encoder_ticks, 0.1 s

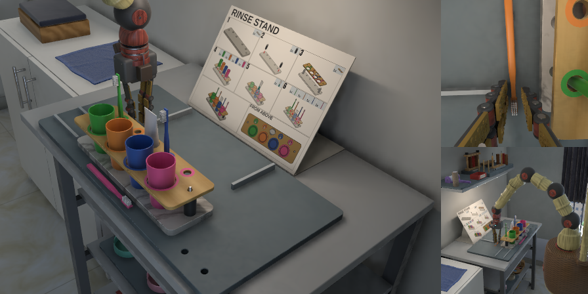R joints 29 32 25 87 1 36 81, 568 -294 879, 1 0 -100, -94 35 0, 22. Torso joints 262. Base. Camera -259 -968 1519, 73 39 -56, 49 -87 5
2377,2417,2329,3034,2054,2454,2972,22,262,0,0,2048

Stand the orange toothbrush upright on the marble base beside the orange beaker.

2376,2427,2335,3030,2054,2440,2972,22,262,0,0,2048
